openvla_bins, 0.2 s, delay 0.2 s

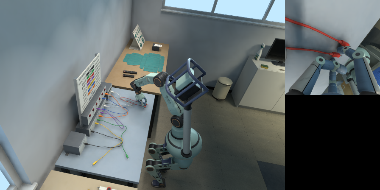R 7 107 1869, 29 84 46, 89 -6 -45, 33, tips 0 27 107, 21 10 147, -19 12 147. Base. Camera 1236, 10 -79 -61

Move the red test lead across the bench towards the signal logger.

128 128 128 128 128 128 10 128 128 128 123 126 124 131 126 125 128 128 128
